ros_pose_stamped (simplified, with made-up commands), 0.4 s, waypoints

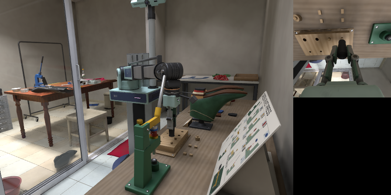R 609 573 127, 1 0 -100, 100 -1 1, 24. Base. Camera 1337 843 420, -86 -46 -22, -46 89 -3
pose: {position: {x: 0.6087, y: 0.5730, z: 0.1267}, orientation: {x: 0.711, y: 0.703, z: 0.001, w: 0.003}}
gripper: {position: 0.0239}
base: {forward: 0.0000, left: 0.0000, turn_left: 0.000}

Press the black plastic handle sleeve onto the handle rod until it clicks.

pose: {position: {x: 0.6080, y: 0.5729, z: 0.2832}, orientation: {x: 0.708, y: 0.705, z: 0.027, w: 0.027}}
gripper: {position: 0.0002}
base: {forward: -0.0002, left: 0.0000, turn_left: 0.000}
